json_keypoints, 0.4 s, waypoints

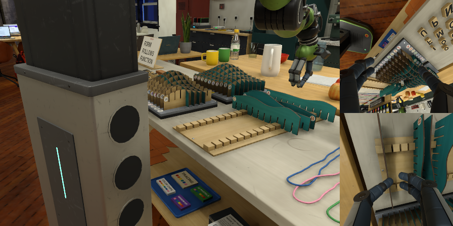R 682 -182 119, -17 5 -98, -92 34 18, 12, tips 0 -15 146, 12 13 146, -12 13 146. L 338 485 209, 30 -31 -90, 93 31 20, 94, tips 0 56 146, 12 -55 147, -12 -55 146. Base. Camera -376 -434 381, 72 60 -36, 64 -77 -1
{"right": {"points": [702.7, -187.7, 236.7, 696.4, -186.9, 115.9, 667.1, -176.1, 121.6], "thumb": [0.0, -15.5, 145.7], "index": [11.5, 13.2, 146.2], "middle": [-11.5, 13.4, 146.5]}, "left": {"points": [301.9, 521.7, 317.7, 390.9, 502.6, 220.8, 284.9, 466.6, 197.9], "thumb": [0.0, 56.2, 145.6], "index": [11.5, -55.0, 146.8], "middle": [-11.5, -55.2, 146.3]}, "base": [0.0, 0.0, 0.000]}

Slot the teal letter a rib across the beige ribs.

{"right": {"points": [712.5, -208.0, 188.0, 705.6, -211.2, 67.2, 676.7, -200.4, 72.6], "thumb": [0.0, -15.6, 145.7], "index": [11.5, 13.6, 146.3], "middle": [-11.5, 13.7, 146.6]}, "left": {"points": [301.8, 521.8, 317.6, 391.0, 502.7, 220.8, 284.6, 466.6, 197.8], "thumb": [0.0, 56.5, 145.6], "index": [11.5, -55.2, 146.7], "middle": [-11.5, -55.6, 146.3]}}
